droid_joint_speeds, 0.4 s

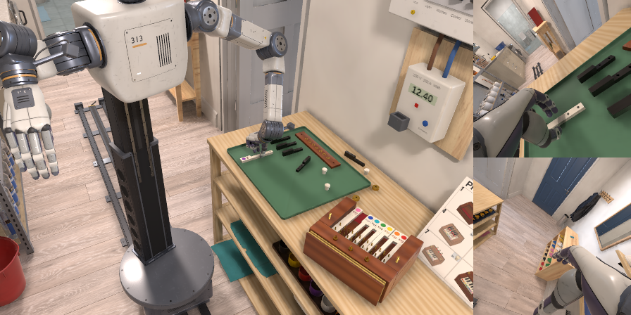R joints 116 95 -83 132 -101 94 -127, 391 -410 577, 0 0 -100, 94 -34 0, 96, tips 15 -12 123, 21 106 124, 4 106 125, -13 107 122, -28 104 102. L joints 16 63 -75 92 65 -79 -160, 170 426 32, -4 1 -100, 96 -26 -5, 26, tips 15 -26 124, 24 -67 125, 7 -67 125, -10 -40 66, -21 -39 60. Torso joints 912. Base. Camera 1105 -556 1056, -58 53 -61, 67 74 0

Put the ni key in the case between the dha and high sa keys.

[0.00, 0.00, 0.00, 0.00, 0.00, 0.00, 0.00, 0.00, 0.000, 0.000, 0.000, 0.000, 0.000, 0.000, 0.000, 0.000, 0.000, 0.000, 0.000, 0.000, 0.000, 0.000, 0.000, -0.01, -0.06, -0.01, -0.10, -0.01, 0.03, -0.03, 0.73, 0.000, 0.000, 0.000, 0.000, 0.000, 0.000, 0.000, 0.000, 0.000, 0.000, 0.000, 0.000, 0.000, 0.000, 0.000, 0.000, 0.000, 0.000, 0.000]
